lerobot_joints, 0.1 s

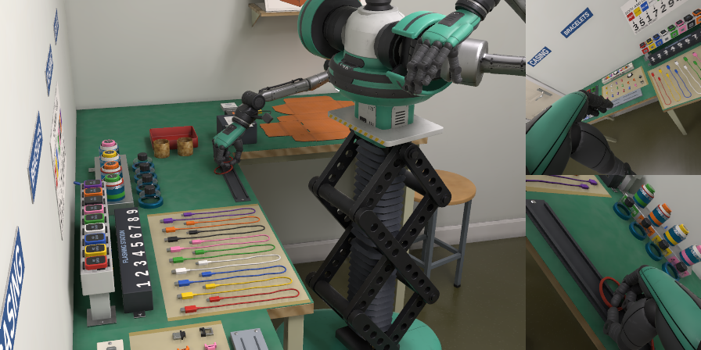R joints -44 30 20 127 39 -47 -6, 285 -343 807, 0 0 -100, 99 14 0, 0, tips 18 37 106, 19 52 107, 6 43 73, -10 40 65, -22 39 59. L joints 97 123 -49 119 111 -92 3, 236 476 1279, 0 0 -100, -100 0 0, 96, tips 15 12 123, 21 -106 124, 4 -106 125, -13 -107 122, -28 -104 102. Torso joints 329. Base. Camera 1121 1455 1634, -43 -81 -39, -88 47 0
{"right_j1.pos": -44.4, "right_j2.pos": 29.7, "right_j3.pos": 20.0, "right_j4.pos": 126.7, "right_j5.pos": 38.5, "right_j6.pos": -47.2, "right_j7.pos": -6.5, "right_grip.pos": 0, "right_thumb_x.pos": 17.6, "right_thumb_y.pos": 37.2, "right_thumb_z.pos": 105.7, "right_index_x.pos": 19.2, "right_index_y.pos": 52.3, "right_index_z.pos": 107.3, "right_middle_x.pos": 6.3, "right_middle_y.pos": 43.3, "right_middle_z.pos": 73.2, "right_ring_x.pos": -10.0, "right_ring_y.pos": 40.3, "right_ring_z.pos": 64.9, "right_little_x.pos": -21.6, "right_little_y.pos": 39.5, "right_little_z.pos": 58.6, "left_j1.pos": 96.6, "left_j2.pos": 123.4, "left_j3.pos": -49.3, "left_j4.pos": 119.2, "left_j5.pos": 111.1, "left_j6.pos": -91.6, "left_j7.pos": 2.6, "left_grip.pos": 100, "left_thumb_x.pos": 15.1, "left_thumb_y.pos": 12.0, "left_thumb_z.pos": 123.1, "left_index_x.pos": 21.1, "left_index_y.pos": -105.7, "left_index_z.pos": 124.2, "left_middle_x.pos": 4.0, "left_middle_y.pos": -106.2, "left_middle_z.pos": 125.3, "left_ring_x.pos": -12.5, "left_ring_y.pos": -106.9, "left_ring_z.pos": 121.6, "left_little_x.pos": -28.1, "left_little_y.pos": -104.4, "left_little_z.pos": 102.2, "t1.pos": 328.8, "forward.pos": 0.0, "left.pos": 0.0, "turn_left.pos": 0.0}

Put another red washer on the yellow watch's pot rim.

{"right_j1.pos": -44.7, "right_j2.pos": 29.8, "right_j3.pos": 20.7, "right_j4.pos": 127.6, "right_j5.pos": 38.8, "right_j6.pos": -47.9, "right_j7.pos": -6.1, "right_grip.pos": 0, "right_thumb_x.pos": 17.7, "right_thumb_y.pos": 40.1, "right_thumb_z.pos": 104.0, "right_index_x.pos": 20.0, "right_index_y.pos": 49.0, "right_index_z.pos": 105.6, "right_middle_x.pos": 6.3, "right_middle_y.pos": 43.3, "right_middle_z.pos": 70.2, "right_ring_x.pos": -10.0, "right_ring_y.pos": 40.3, "right_ring_z.pos": 61.9, "right_little_x.pos": -20.5, "right_little_y.pos": 39.4, "right_little_z.pos": 56.3, "left_j1.pos": 96.6, "left_j2.pos": 123.4, "left_j3.pos": -49.3, "left_j4.pos": 119.2, "left_j5.pos": 111.1, "left_j6.pos": -91.6, "left_j7.pos": 2.6, "left_grip.pos": 100, "left_thumb_x.pos": 15.1, "left_thumb_y.pos": 12.0, "left_thumb_z.pos": 123.1, "left_index_x.pos": 21.1, "left_index_y.pos": -105.7, "left_index_z.pos": 124.2, "left_middle_x.pos": 4.0, "left_middle_y.pos": -106.2, "left_middle_z.pos": 125.3, "left_ring_x.pos": -12.5, "left_ring_y.pos": -106.9, "left_ring_z.pos": 121.6, "left_little_x.pos": -28.1, "left_little_y.pos": -104.4, "left_little_z.pos": 102.2, "t1.pos": 328.8, "forward.pos": -0.2, "left.pos": 0.1, "turn_left.pos": 0.0}
